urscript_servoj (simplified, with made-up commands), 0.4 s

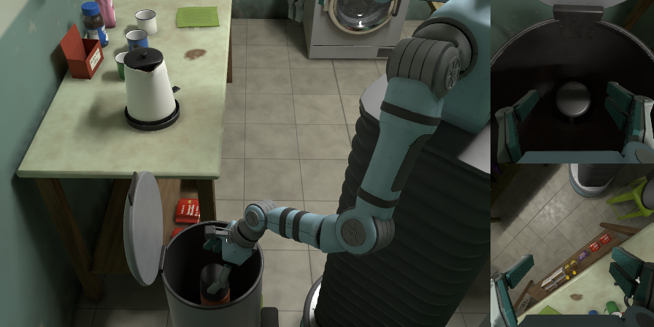R joints 70 0 46 0 -115 0, 552 -212 1127, 0 0 -100, 0 100 0, 120. L joints -14 29 81 4 -47 -125, 303 470 796, 37 36 -86, 70 -71 0, 108. Torso joints 488. Camera -180 892 1779, 47 -53 -70, -74 -67 0
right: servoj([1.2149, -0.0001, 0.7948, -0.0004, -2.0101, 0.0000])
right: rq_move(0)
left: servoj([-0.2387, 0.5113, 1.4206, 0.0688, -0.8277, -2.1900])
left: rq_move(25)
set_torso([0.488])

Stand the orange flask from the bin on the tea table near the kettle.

left: servoj([-0.1371, 0.4268, 1.1329, 0.0044, -0.6315, -2.2300])
left: rq_move(42)
